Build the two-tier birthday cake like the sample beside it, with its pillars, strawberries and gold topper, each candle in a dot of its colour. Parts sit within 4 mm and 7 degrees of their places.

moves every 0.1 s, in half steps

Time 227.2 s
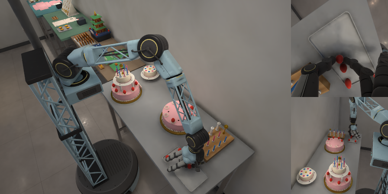C544 R548759379496600500400496498021t500477676i530621661m500521679r470624658e504604441

R500492500t500505499i500498502m500493498r500493506
R500476500i500498501r500493505
R501450508i500498501r500493505e490458513
R502422524i500498501e486436527
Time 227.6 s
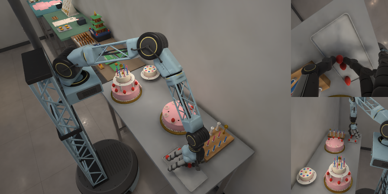C544 R548755379496600500400496498020t500478676i530617663m500521678r470614665e503600442

R502412550500502500500i500495504r500497503e483422548
R503416571499504502500e485426565
R505430591500504503500i500495503r500498501
R506442599500504503500i500499501r500501499
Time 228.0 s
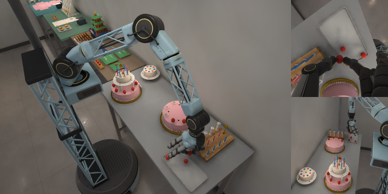C544 R549738392496600500400496500020t500478676i530612667m500521678r470611668e500585453

R507454607502504501500i500499500r500501499
R507464612500504500500r500499500
R507470612500506500500
R505478613
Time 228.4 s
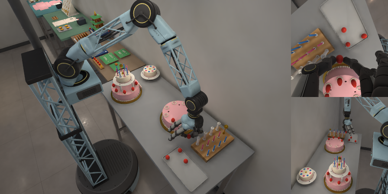C544 R550731411496600500400496503019t500478676i530611668m500521678r470610668e497576470

R507482615502506501500e485476575
R507488617e483482573
R507490615500506503500e483486573
R507494615
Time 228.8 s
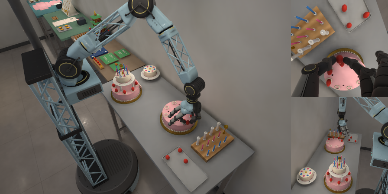C544 R551727437496600500400496507019t500478676i530611667m500521678r470610668e494572485

R506496616500506500500
R507502617
R508504616500504500500
R507508615502504501500
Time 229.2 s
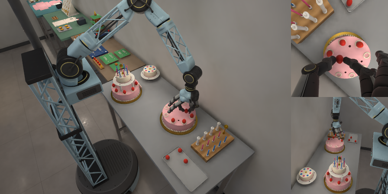C544 R553727460496600500401496511019t500478676i530611667m500521678r470610668e490572501

R507512615502506501500
R505518613500506500500e486514563
R506524603500504500500
R504530582
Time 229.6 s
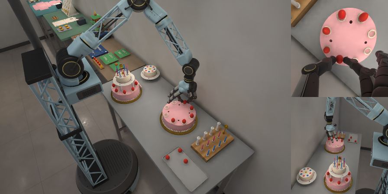C544 R554731483495600500401495515019t500478676i530611667m500521678r470610668e488575514

R504530554501502498500
R502526527
R501516508
hold
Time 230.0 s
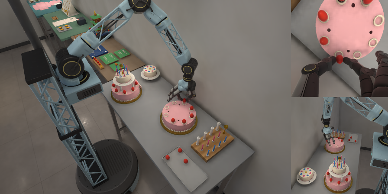C544 R555736490496600500401496515019t500478676i530611667m500521678r470610668e488579518

hold
R500500500
hold
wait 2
R500506500
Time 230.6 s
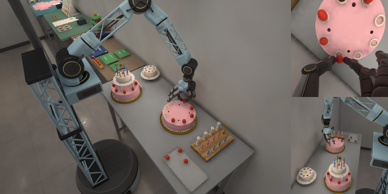C544 R555736490496600501401496515019t500478676i530611667m500521678r470610668e488579518

R500514500
R500518500
R500516500
R500510500
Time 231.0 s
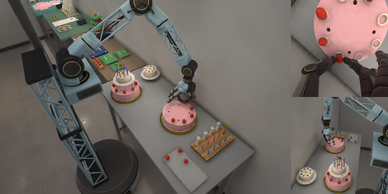C544 R555739490496600501401496515019t500478676i530611667m500521678r470610668e489581518

R500506500
hold
hold
hold
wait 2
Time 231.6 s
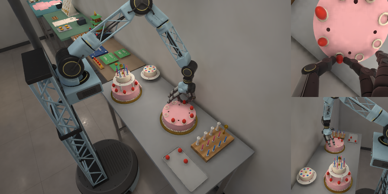C544 R555740490496600501401496515020t500478676i530611667m500521678r470610668e490582518

Rt500502499m500497499
Rt500499500m500499500
Rm500501500
Rt500499500
Rt500499500m500501500
Rt500499500m500501500
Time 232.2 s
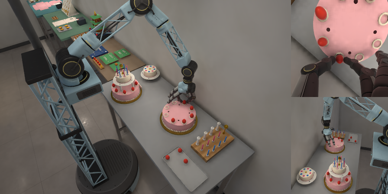C544 R555740490496600501401496515023t500476677i530611667m500522679r470610668e490582518

Rt500495500i500501499m500505500r500501499
Rt500492499i500507495m500508499r500508495
Rt500491499i500510493m500508499r500510493
Rt500494500i500509494r500510493
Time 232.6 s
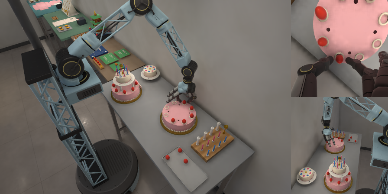C544 R555740490496600501401496515038t500468676i530619662m500530678r470618663e490582518

Rt500497500i500507495r500507494
Ri500504497r500505496
Ri500502498
hold
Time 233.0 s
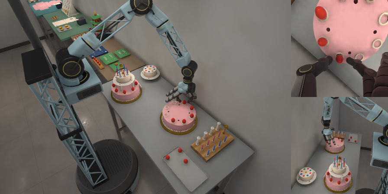C544 R555740490496600501401496515041t500467676i530624658m500531678r470624657e490582518

R500490500
R500476500
R498460493r500500499
R494450478
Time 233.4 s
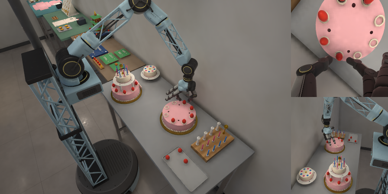C544 R555735489496600501401496515041t500467676i530624657m500531678r470623658e488579518

R490454451r500501499
R486466421
R480482396e511476437
R479492387e515482428
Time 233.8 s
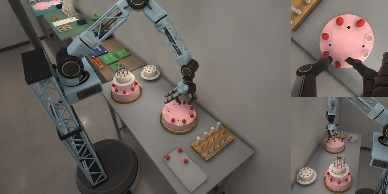C544 R551728473496600501401496515041t500467676i530624657m500531678r470625656e487572510

R476502385e518490428
R476506388e518496428
R478510389e518500428
R478512389e519504426
